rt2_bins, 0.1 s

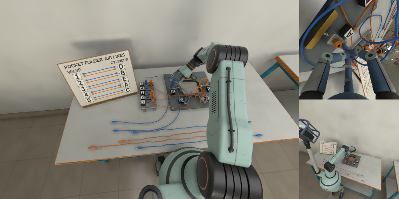R 541 -13 883, -28 65 -70, -30 63 71, 1, tips 0 -5 142, 10 3 144, -10 3 144. Base. Head -5 60. Camera 35 204 1551, 50 -4 -87, -9 -100 0

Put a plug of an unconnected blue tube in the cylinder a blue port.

0 128 128 127 128 128 128 255 128 128 128 128 128 128 128 128 128 128 128 128 128 128
